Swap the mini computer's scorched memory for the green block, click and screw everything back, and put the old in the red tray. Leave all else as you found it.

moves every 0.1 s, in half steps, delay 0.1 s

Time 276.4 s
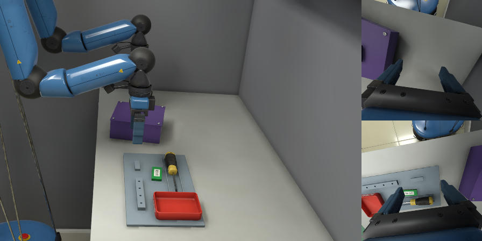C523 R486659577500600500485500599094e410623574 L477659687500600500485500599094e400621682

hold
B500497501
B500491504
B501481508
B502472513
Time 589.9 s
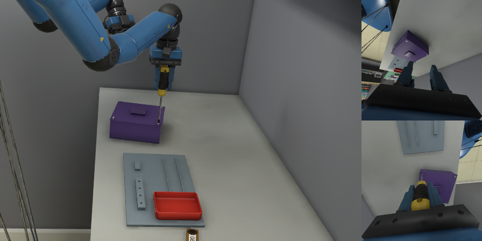C523 R502634619500600500401500489032e460590552 L469625683540580455582491557044e403592643

R496504500500616500500
R496504500500618500500
R497504501499618502500
R497504501499616502500
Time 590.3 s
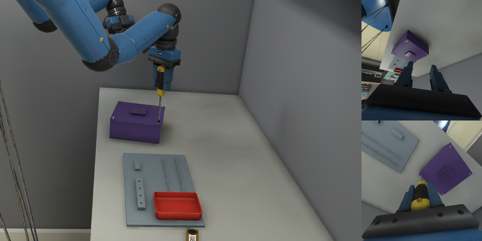C523 R501634619500600500428500570032e459591552 L469625683540580455582491557044e403592643

R497504501500616500500
R497504503500618500500
R499504502500618500500
R499504502502616501500
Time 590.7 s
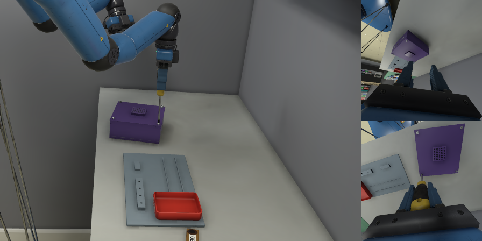C523 R501634620500600500508500600032e460590553 L469625683540580455582491557044e403592643

R501504503502616501500
R501504503499618502500
R502504501499618502500
R502504501500616500500
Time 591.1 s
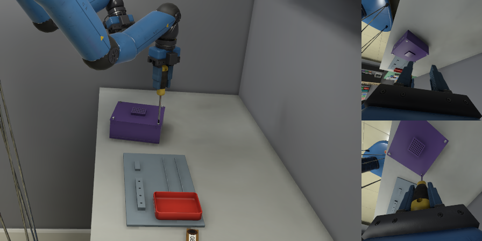C523 R501634620500600500581500558032e460590554 L469625683540580455582491557044e403592643

R502504501500616500500
R503502499500608500500
R503494499502564501500
R500484500502508501500
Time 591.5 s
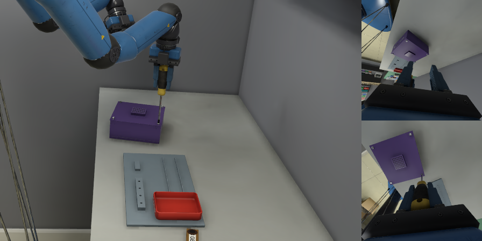C523 R502634621500600500597500477032e460589554 L469625683540580455582491557044e403592643

R497484501500448500500
R496490498500406500500
R496496498500392500500
R496500498500388500500
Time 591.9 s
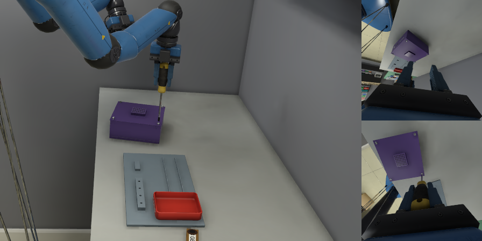C523 R502632620500600500600500507032e460589554 L469625683540580455582491557044e403592643

R497500497500388500500
R497500497500388500500
R497498497500388500500
R499498497500388500500
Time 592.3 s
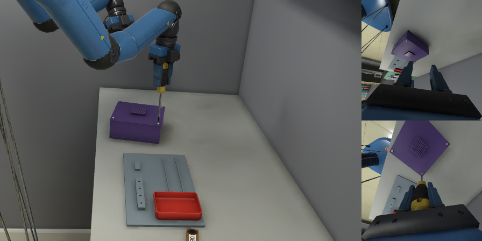C523 R501632620500600500561500579032e460590554 L469625683540580455582491557044e403592643

R500498496500386500500
R500500496500386500500
R500500496500388500500
R502500496500388500500
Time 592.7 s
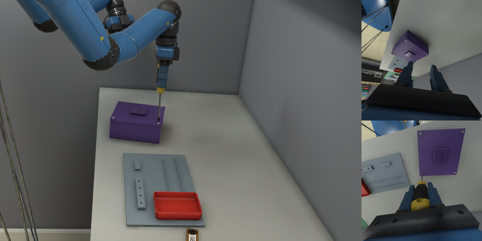C523 R501632619500600500480500598032e460590553 L469625683540580455582491557044e403592643

R502498496500388500500
R503498497500388500500
R503500499500386500500
R503500499500386500500
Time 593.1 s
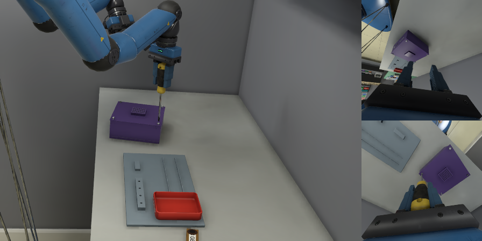C523 R502632619500600500413500549032e460590553 L469625683540580455582491557044e403592643

R503498499500388500500
R502498501500388500500
R502500501500388500500
R503498503500386500500
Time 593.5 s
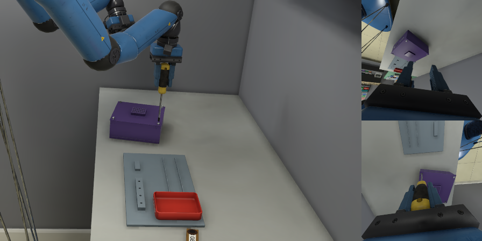C523 R502632619500600500406500466032e460590553 L469625683540580455582491557044e403592643

R503498503500388500500
R501498503502396501500
R499500502502434501500
R500500500501476498500
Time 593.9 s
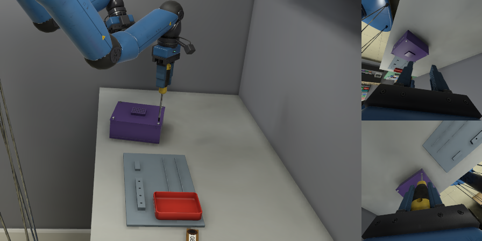C523 R503632619499600500462500408032e461589553 L469625683540580455582491557044e403592643

hold
hold
R498508499500494500500
R498516499500498500500
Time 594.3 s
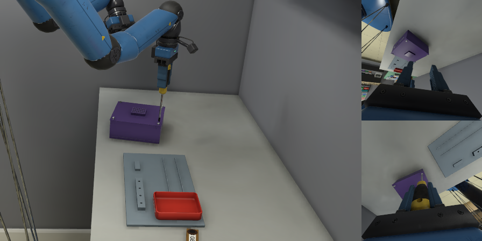C523 R503632619500600500472500404032e461589553 L469625683540580455582491557044e403592643

R499512497500542500500
R499504497500590500500
R499504497500610500500
R497504497500616500500
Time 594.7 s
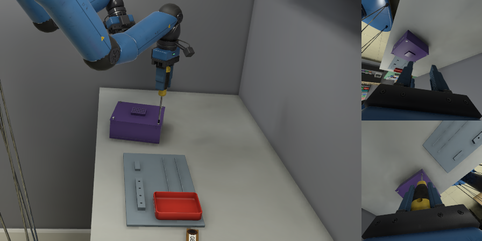C523 R503634619500600500444500417032e460590553 L469625683540580455582491557044e403592643

R497504497500616500500
R496504498499616502500
R496504498499616502500
R496504498500616500500
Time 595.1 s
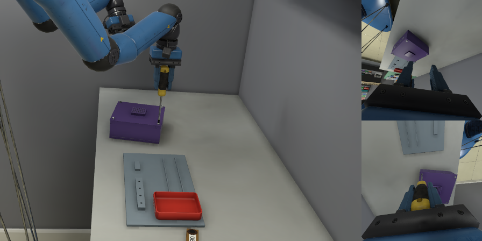C523 R502634619500600500401500489032e460590552 L469625683540580455582491557044e403592643

R496504498500618500500
R496504500500616500500
R497504501499616502500
R497504501499616502500
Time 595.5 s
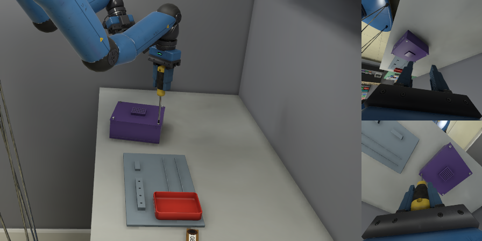C523 R501634619500600500428500570032e460591552 L469625683540580455582491557044e403592643

R497504501499616502500
R497504501500616500500
R499504502500616500500
R499504502499618502500
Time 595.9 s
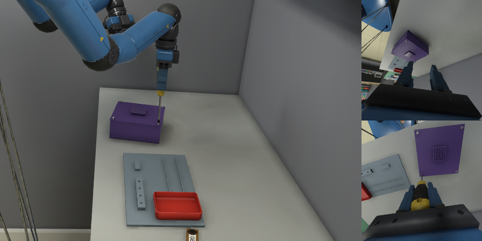C523 R501634620500600500507500600032e460590553 L469625683540580455582491557044e403592643

R501504503499618502500
R501504503499616502500
R502504501500616500500
R502504501500616500500
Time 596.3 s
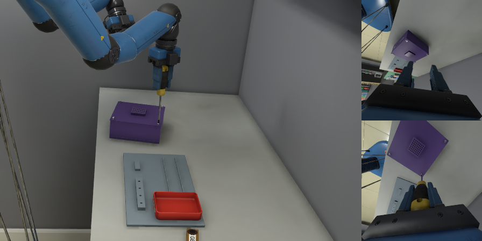C523 R501634620500600500581500558032e460589554 L469625683540580455582491557044e403592643

R502504501500616500500
R503502499500608500500
R501492498502562501500
R500484500502506501500
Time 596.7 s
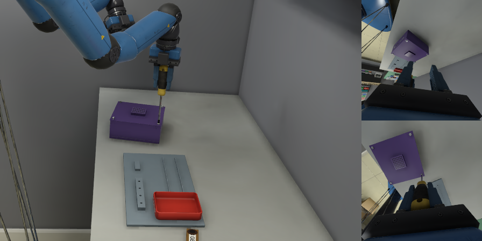C523 R502634620500600500597500477032e460589554 L469625683540580455582491557044e403592643

R497484501500448500500
R496492498500404500500
R496498498500386500500
R496498498500382500500
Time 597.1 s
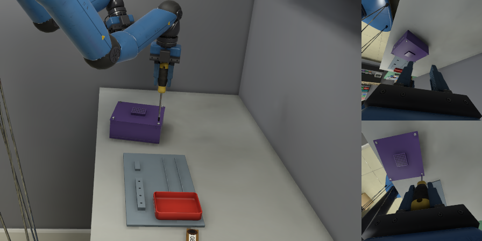C523 R502632620500600500600500508032e460589554 L469625683540580455582491557044e403592643

R496498498500382500500
R497500497500382500500
R498500495500382500500
R500498496500382500500
